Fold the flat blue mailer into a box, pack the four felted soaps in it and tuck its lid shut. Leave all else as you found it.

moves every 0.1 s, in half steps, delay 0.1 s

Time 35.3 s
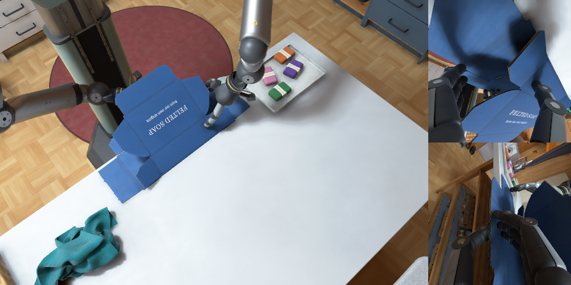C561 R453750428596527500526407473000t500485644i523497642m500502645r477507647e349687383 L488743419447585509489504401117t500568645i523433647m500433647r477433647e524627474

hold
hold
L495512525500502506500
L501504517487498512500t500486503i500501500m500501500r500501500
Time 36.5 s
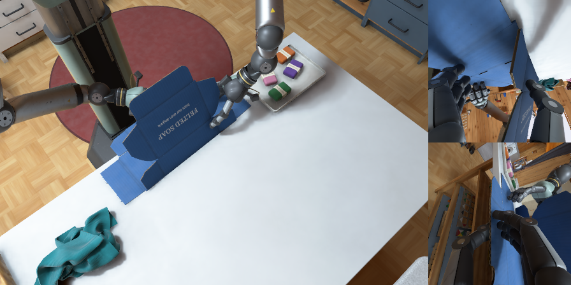C561 R453750427596526500525407473000t500485644i523497642m500502645r477507647e350687382 L490741412432568472518478404104t500560647i523429645m500438648r477438648e527638495

L532504490502476513500t500498500i500511503m500502500r500502500
L555496512509482508500t500496500i500512503m500502500r500502500
L564490536506490505500t500495500i500508501m500503500r500503500
L562488557
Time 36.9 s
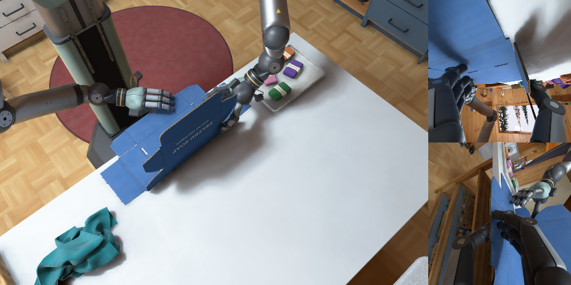C561 R453750427596526500525407473000t500485644i523497642m500502645r477508647e350687382 L497741410431564465533485407101t500558646i523437647m500439647r477439647e527640497

L562486576t500499500i500501500m500501500r500501500
L559484576t500505500i500498500m500498500r500498500
L537490549t500508499i500496500m500496500r500496500
L511498517m500496499r500496499
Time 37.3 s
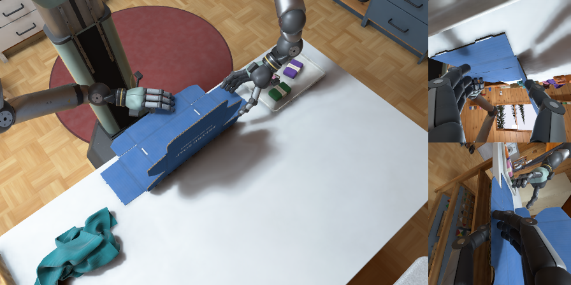C561 R453750427596526500525407473000t500485644i523497642m500502645r477508647e350687382 L510738424431563464534485407098t500557646i523440647m500441647r477441647e529635506

hold
Lt500503499
hold
hold
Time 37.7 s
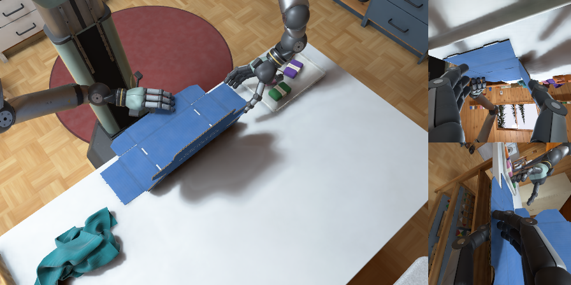C561 R453750427596526500525407473000t500485644i523497642m500502645r477508647e350687382 L512737425431563464534485407108t500563645i523438647m500437647r477437647e529634506

Ri500499500m500494497r500485493 L498502506
L498504506
hold
hold
hold
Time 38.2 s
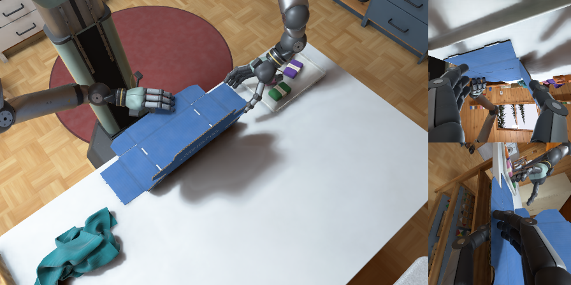C561 R453750427596526500525407473000t500485644i523498643m500502645r477508647e350687382 L512737426431563464534485407110t500564645i523438647m500437646r477437646e529635506

R489504517 L488492514507486498500
R478504529502502501500 L477484525514474499500t500501500i500498499m500499500r500499500
R473504538 L473482532517470499500t500502500m500498500r500498500
R473502538500502500500 L473482529517470499500
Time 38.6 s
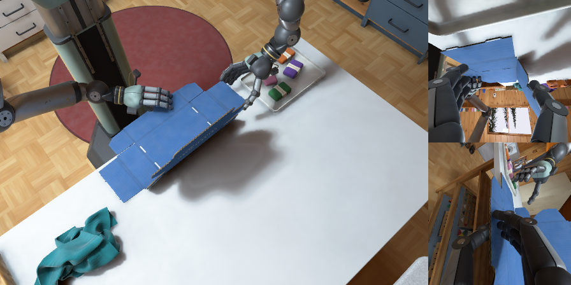C561 R450750431596527499525407473000t500485644i523497643m500502645r477508647e348688385 L508734429438567460548492413111t500565645i523436647m500436646r477436646e529633518

R475504536 L472484524517470499500i500499500
R474504533502504501500e499504507 L472486521517468499500
R474504533 L475486518517470499500t500502500i500497500m500498500r500498500
R477504533 L473488519516470500500i500498500
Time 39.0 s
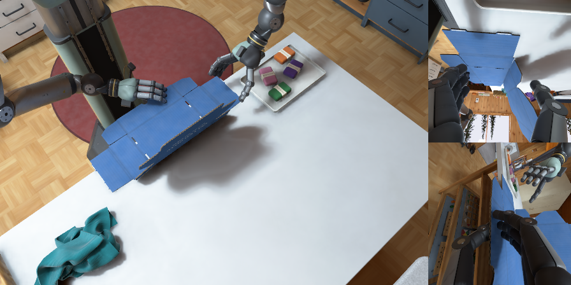C561 R445750437596527497525407473000t500485644i523498643m500502645r477507647e346690388 L503731432448573456565501424114t500566645i523435646m500435646r477435646e527631527

R486504522 L473490517516470500500
L473492514517470499500
R499504504t500512496i500498499 L475492511517470499500t500502500i500498500m500498500r500498500
L478494508517470499500
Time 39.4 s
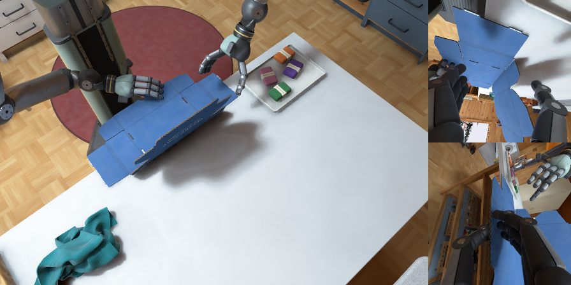C561 R443750440596527497525407473000t500485644i523498643m500502645r477507647e345692391 L497728435460580455582510444118t500569645i523433646m500433646r477433646e525629536

L478496505517470499500
L477498502517470499500e513506456
L480498499517470499500t500502500i500498500m500498500r500498500e517502449
L484500497517470499500
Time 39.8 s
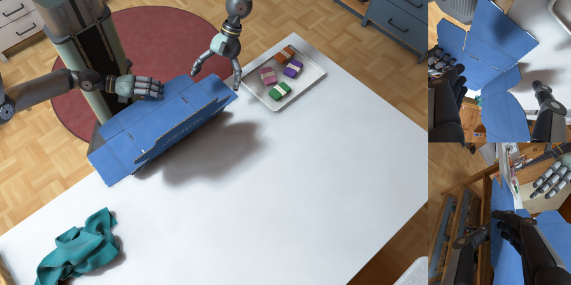C561 R443750440596527497525407473000t500485645i523497643m500502645r477507647e345692391 L493727435470585457592514464121t500570645i523431646m500431646r477431646e525628535

L484502494517470499500
L481504492517470499500
L481504489517470499500
L479504488517470499500
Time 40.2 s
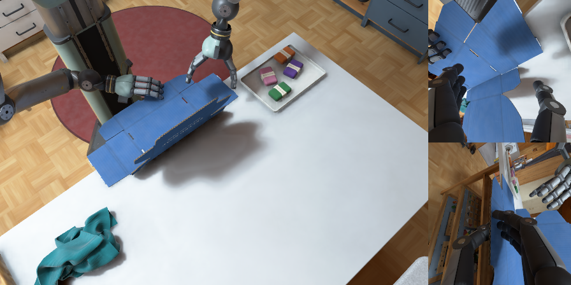C561 R443750440596527497525407473000t500485645i523497643m500502645r477507647e345692391 L489727432481591464598516491125t500572644i523429646m500429646r477429646e528630526

L478506486517470499500
L476508485517470499500t500501500
L474508484517470499500t500502500i500498500m500499500r500499500
L473508482517470499500
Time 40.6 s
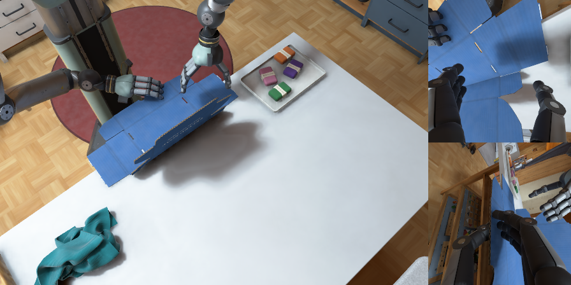C561 R443750440596527497525407473000t500485645i523497643m500502645r477507647e345692391 L484729428490596473598515515126t500573644i523429646m500429646r477429646e529632510

L471512481517470499500
L473514480518468497500
L471514481520468498500
Rt500512495i500497498m500495498 L471516481517468499500e474508392
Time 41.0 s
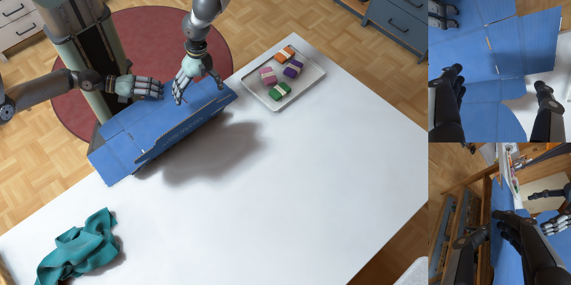C561 R443750440596527497525407472000t500485645i523497643m500502645r477507647e345692391 L478731423496599484592509539126t500574644i523427646m500428646r477428646e527635490

L473518482517470499500
L474520481517470499500m500499501r500499501
L473524480516472500500t500501501i500499501m500498501r500498501e459510408
L474534481514476499500e458502413
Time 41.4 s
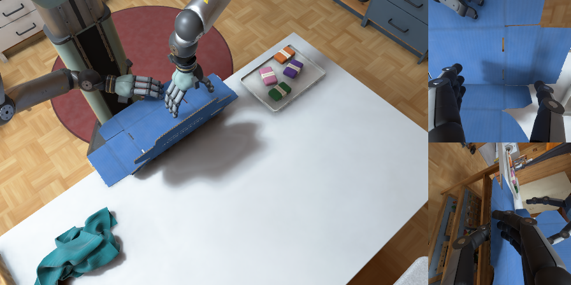C561 R443750440596527497525407472000t500485645i523497642m500502645r477507647e345692391 L473735419499600495582503557126t500574644i523427646m500427646r477427646e522637476

L479556482507486498500e457518430
R499502504501500498500t500509496i500499499m500496498r500489495 L483578483
R499504504t500503499i500499500m500499500r500496499 L492566494500500500500
R498506506t500499500i500501500m500501500r500501500 L497542503
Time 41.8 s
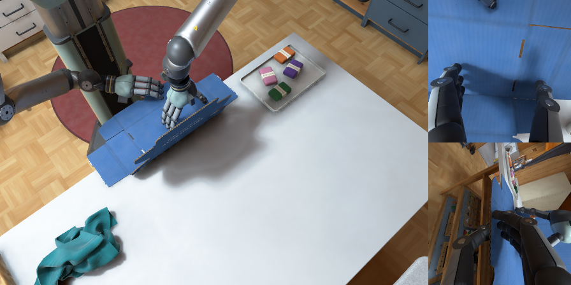C561 R443750440597526497524407472000t500485645i523497642m500503645r477508647e345692392 L469749415500600501577500564126t500576645i523426647m500426647r477426647e514643464

R498506506 L499522504
R499506507m500499500 L500524506t500499500
R499506504m500499500 Li500500499r500500499
Rt500499500i500502500m500501499r500499499 Lm500500499
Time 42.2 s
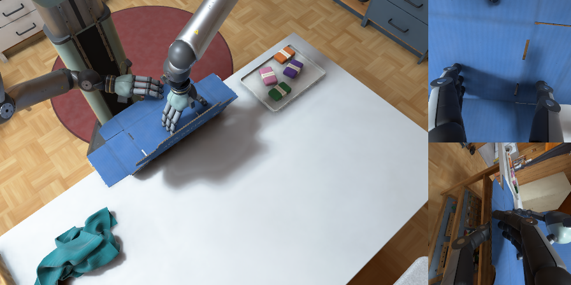C561 R442751441597526497524407472003t500484645i523498642m500504646r477511648e345692392 L468749415499600499577501564126t500577644i523426647m500426647r477426647e515643465

R499504502t500495500i500506501m500505499r500502499
Rt500491500i500515503m500513500r500508498 Lt500497502
Rt500493500i500516503m500514501r500508498 Lt500496502
Rt500497500i500514503m500510502
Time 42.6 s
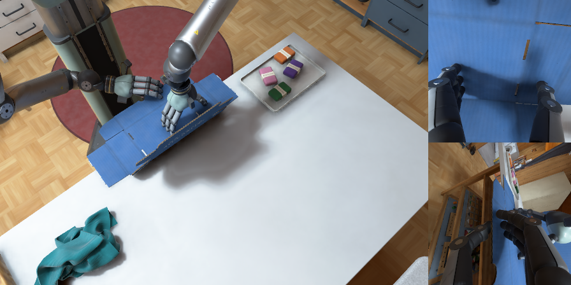C561 R442751441597526497524407472015t500479645i523506644m500511645r477515647e344692392 L468749414499600499577501564126t500578644i523426646m500426646r477426646e515644465

Rt500501500m500504501r500502500 Lt500495502i500500501
R502500501499500502500t500499500i500507501m500504501r500502501 Lm500500501
R500500500497500503500t500500499m500503500 Lt500495502r500499501
R497500500495496506500t500499500i500504500 Lt500495502
